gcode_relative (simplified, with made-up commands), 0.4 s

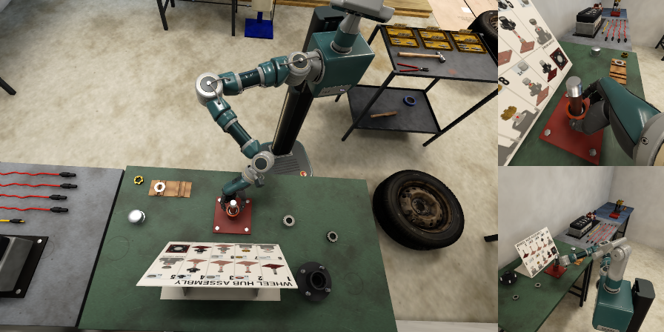R 475 -495 78, 57 -12 -81, -23 -97 -1, 29, tips 16 16 124, 15 75 125, 6 45 63, -10 43 56, -22 42 51. Base. Camera 739 -552 964, -43 16 -89, 22 97 7

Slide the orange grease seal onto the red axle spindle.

G91 G1 X1.3 Y1.2 Z-2.3 A0.0 B0.0 C0.0 S13.8
